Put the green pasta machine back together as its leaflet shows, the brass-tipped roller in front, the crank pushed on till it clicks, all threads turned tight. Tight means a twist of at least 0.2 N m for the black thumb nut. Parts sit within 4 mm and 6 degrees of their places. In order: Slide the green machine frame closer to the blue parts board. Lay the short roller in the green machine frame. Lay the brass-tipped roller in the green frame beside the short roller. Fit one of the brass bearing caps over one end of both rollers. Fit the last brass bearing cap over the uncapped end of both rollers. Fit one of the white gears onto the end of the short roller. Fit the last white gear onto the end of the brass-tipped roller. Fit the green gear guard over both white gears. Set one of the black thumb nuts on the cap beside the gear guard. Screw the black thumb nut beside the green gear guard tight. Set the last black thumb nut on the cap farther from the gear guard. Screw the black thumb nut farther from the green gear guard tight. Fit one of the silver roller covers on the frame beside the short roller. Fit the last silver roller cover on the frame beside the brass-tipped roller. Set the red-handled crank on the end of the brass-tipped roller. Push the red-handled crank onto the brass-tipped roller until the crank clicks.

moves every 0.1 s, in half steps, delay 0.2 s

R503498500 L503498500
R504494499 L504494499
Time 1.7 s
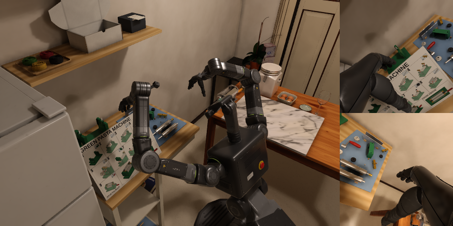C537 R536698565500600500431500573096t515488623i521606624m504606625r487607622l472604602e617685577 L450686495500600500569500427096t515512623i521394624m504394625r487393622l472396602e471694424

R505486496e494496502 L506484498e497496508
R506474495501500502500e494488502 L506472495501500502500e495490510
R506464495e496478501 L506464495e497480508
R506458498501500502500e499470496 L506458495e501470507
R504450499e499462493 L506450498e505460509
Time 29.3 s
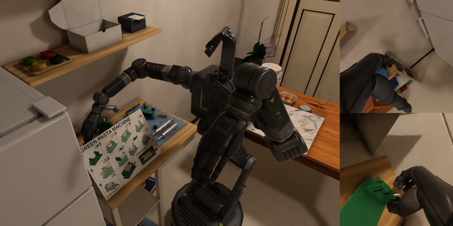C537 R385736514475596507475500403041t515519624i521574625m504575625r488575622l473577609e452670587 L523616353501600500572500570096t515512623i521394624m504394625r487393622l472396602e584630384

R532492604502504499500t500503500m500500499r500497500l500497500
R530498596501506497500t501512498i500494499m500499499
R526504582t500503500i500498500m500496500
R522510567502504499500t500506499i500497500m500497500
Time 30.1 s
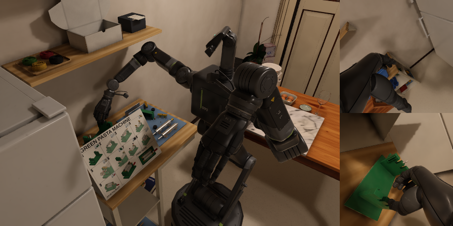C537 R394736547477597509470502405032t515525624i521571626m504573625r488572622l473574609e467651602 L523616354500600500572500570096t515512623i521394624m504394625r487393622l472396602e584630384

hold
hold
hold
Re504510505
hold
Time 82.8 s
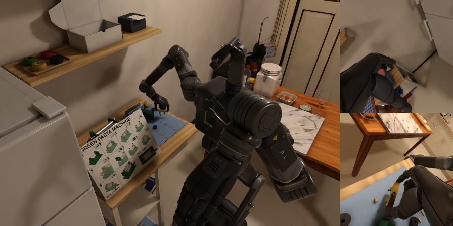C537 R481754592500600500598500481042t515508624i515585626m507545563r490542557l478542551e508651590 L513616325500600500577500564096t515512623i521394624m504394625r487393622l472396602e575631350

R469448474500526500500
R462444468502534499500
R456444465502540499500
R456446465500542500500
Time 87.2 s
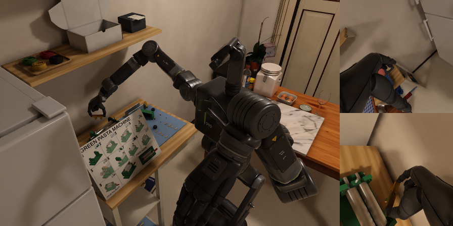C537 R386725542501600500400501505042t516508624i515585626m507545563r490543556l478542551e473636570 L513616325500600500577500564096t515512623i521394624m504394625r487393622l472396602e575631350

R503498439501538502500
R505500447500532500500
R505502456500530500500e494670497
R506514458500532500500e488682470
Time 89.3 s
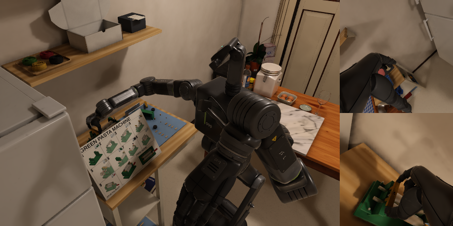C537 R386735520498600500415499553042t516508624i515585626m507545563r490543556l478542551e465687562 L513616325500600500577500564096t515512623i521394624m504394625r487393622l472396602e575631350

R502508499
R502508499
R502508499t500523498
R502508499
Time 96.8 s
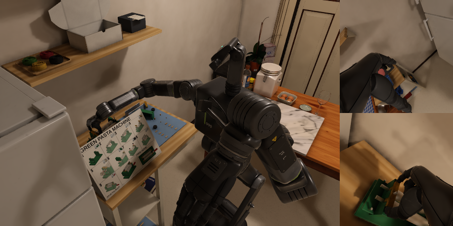C537 R386739520499600500416499554042t516508624i515585626m507545563r490543556l478542551e466689561 L513616324500600500577500564096t515512623i521394624m504394625r487393622l472396602e575631350

R503480501
R502474499
R504472498
R504472498
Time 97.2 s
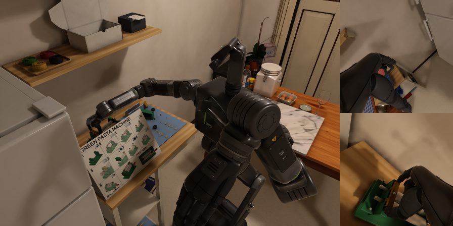C537 R386737520499600500416499554042t516508624i515585626m507545563r490543556l478542551e466688562 L513616325500600500577500564096t515512623i521394624m504394625r487393622l472396602e575631350

R502474499
hold
R503490501
hold
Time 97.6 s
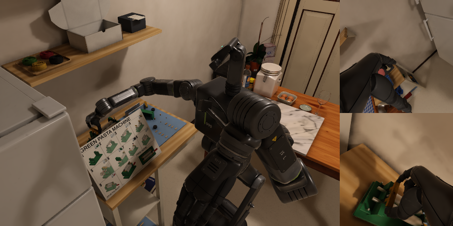C537 R386733520499600500416499554042t516508624i515585626m507545563r490543556l478542551e465687562 L513616325500600500577500564096t515512623i521394624m504394625r487393622l472396602e575631350

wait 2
R502498499
R502502499498498501500
R502504499
R503506501
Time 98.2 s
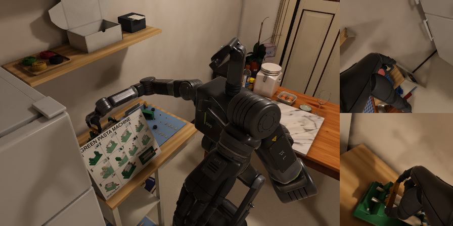C537 R386733520499600500416499554042t516508624i515585626m507545563r490543556l478542551e465686562 L513616325500600500577500564096t515512623i521394624m504394625r487393622l472396602e575631350

R503508501
R504510500
R504508498
R502508499
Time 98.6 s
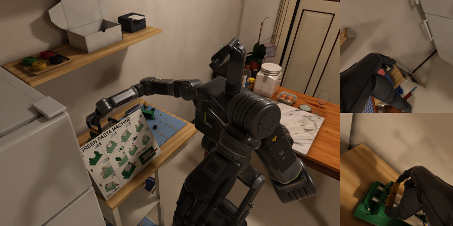C537 R386735520499600499415499553042t516508624i515585626m507545563r490543556l478542551e466687562 L513616325500600500577500564096t515512623i521394624m504394625r487393622l472396602e575631350

R502508499
R503508501
R504510500
R502510499
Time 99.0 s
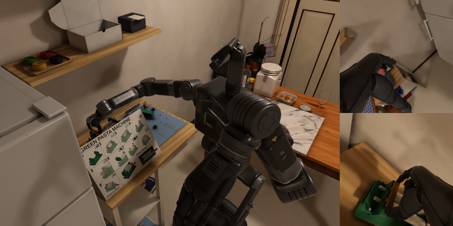C537 R386737520499600499415499553042t516508624i515585626m507545563r490543556l478542551e466688562 L513616325500600500577500564096t515512623i521394624m504394625r487393622l472396602e575631350

R502510499
R502508499500500500500
R503496501
hold
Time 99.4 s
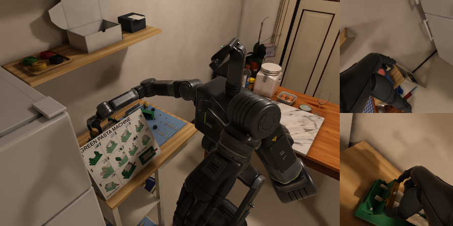C537 R386739520499600499415499553042t516508624i515585626m507545563r490543556l478542551e466689562 L513616325500600500577500564096t515512623i521394624m504394625r487393622l472396602e575631350

hold
hold
hold
hold
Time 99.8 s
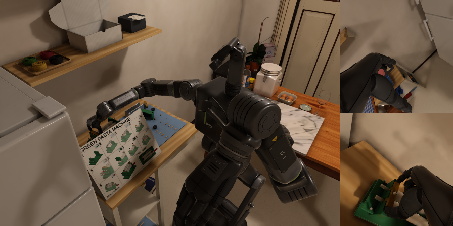C537 R386739520499600499415499553042t516508624i515585626m507545563r490543556l478542551e466689562 L513616325500600500577500564096t515512623i521394624m504394625r487393622l472396602e575631350

hold
R504498498
R504500498
R504504498
R504506500
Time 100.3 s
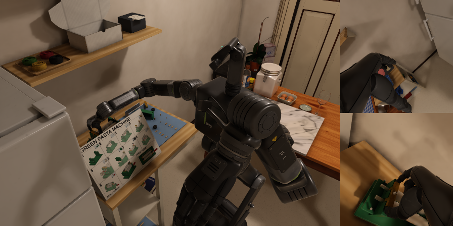C537 R386739520499600499415499553042t516508624i515585626m507545563r490543556l478542551e466689562 L513616325500600500577500564096t515512623i521394624m504394625r487393622l472396602e575631350

R504508500501500497500
R502496499500500500500
R502496499500500500500
hold
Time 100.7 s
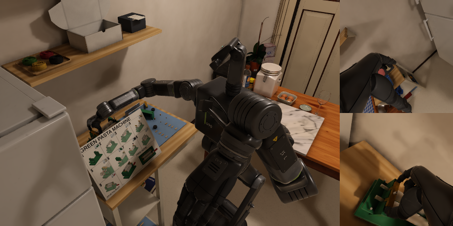C537 R386739520499600499415500553042t516508624i515585625m507545563r490543556l478542551e466689562 L513616324500600500577500564096t515512623i521394624m504394625r487393622l472396602e575631350

hold
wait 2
R504488500
R504480500
R502474499502500499500
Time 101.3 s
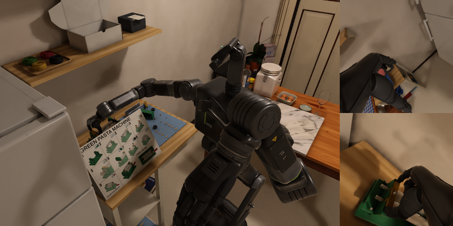C537 R386739520499600499415499553042t516508624i515585625m507545563r490543556l478542551e466689562 L513616325500600500577500564096t515512623i521394624m504394625r487393622l472396602e575631350

R502474499
R504472498
R504474498
R502482499
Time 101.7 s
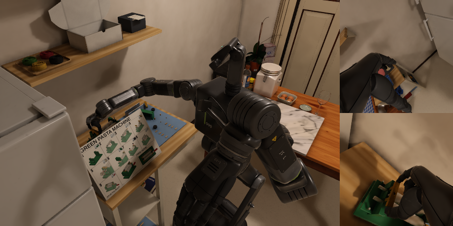C537 R386735520500600500415500553042t516508624i515585626m507545563r490543556l478542551e466688562 L513616325500600500577500564096t515512623i521394624m504394625r487393622l472396602e575631350

R503490501
hold
hold
hold
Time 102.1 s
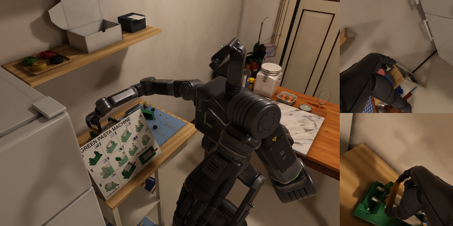C537 R386732520499600500415500553042t516508624i515585626m507545563r490543556l478542551e465687562 L513616325500600500577500564096t515512623i521394624m504394625r487393622l472396602e575631350

R502498499
R501502497498500501500
R501504497
R502506499
R502508499
R502510499
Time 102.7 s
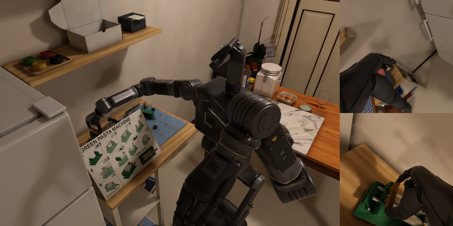C537 R386733520499600499415500553042t516508624i515585626m507545563r490543556l478542551e465687562 L513616325500600500577500564096t515512623i521394624m504394625r487393622l472396602e575631350

R502508499
R502508499
R504508500
R504510500
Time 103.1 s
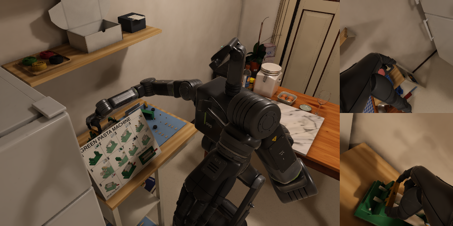C537 R386736520499600499415500553042t516508624i515585625m507545563r490543556l478542551e466688562 L513616325500600500577500564096t515512623i521394624m504394625r487393622l472396602e575631350

R502508499
R502508499
R502508499
R503508501
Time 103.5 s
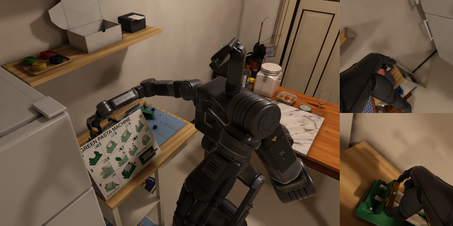C537 R386738520499600499415500553042t516508624i515585625m507545563r490543556l478542551e466689561 L513616325500600500577500564096t515512623i521394624m504394625r487393622l472396602e575631350

R502496499
hold
R502496499
hold
